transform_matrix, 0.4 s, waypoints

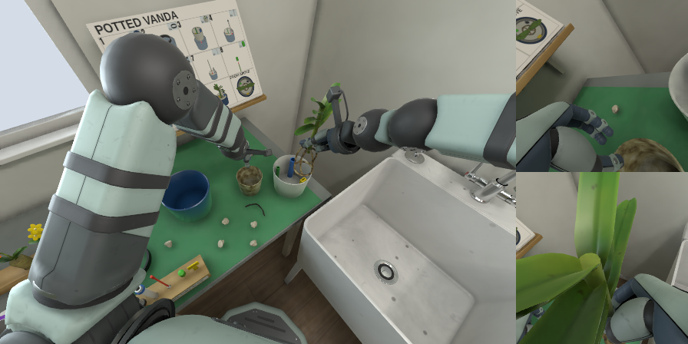R 529 4 1080, 7 81 -59, 77 -42 -49, 0, tips 8 43 100, 16 33 101, 5 38 52, -8 37 47. L 574 173 914, 3 -13 -99, -93 -36 2, 22, tips 12 -22 105, 20 -56 106, 5 -57 106, -8 -34 55. Base. Head 15 51. Camera 128 19 1446, 60 16 -78, 25 -97 0
right matrix: 0.637 0.768 0.070 0.529 0.416 -0.418 0.808 0.004 0.649 -0.486 -0.585 1.080; gripper: 0.000; thumb: 0.008 0.043 0.100; index: 0.016 0.033 0.101; middle: 0.005 0.038 0.052; ring: -0.008 0.037 0.047
left matrix: 0.355 -0.934 0.033 0.574 -0.925 -0.356 -0.135 0.173 0.138 0.017 -0.990 0.914; gripper: 0.022; thumb: 0.012 -0.022 0.105; index: 0.020 -0.056 0.106; middle: 0.005 -0.057 0.106; ring: -0.008 -0.034 0.055
base: 0.000 0.000 0.000
head: 0.255 0.895

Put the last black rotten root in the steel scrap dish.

right matrix: 0.637 0.768 0.069 0.529 0.416 -0.417 0.808 0.004 0.649 -0.486 -0.585 1.079; thumb: 0.014 0.052 0.096; index: 0.017 0.026 0.097
left matrix: 0.346 -0.937 0.041 0.578 -0.927 -0.348 -0.137 0.172 0.142 0.009 -0.990 0.874; thumb: 0.011 -0.022 0.105; middle: 0.005 -0.056 0.105
base: 0.000 0.000 -0.001
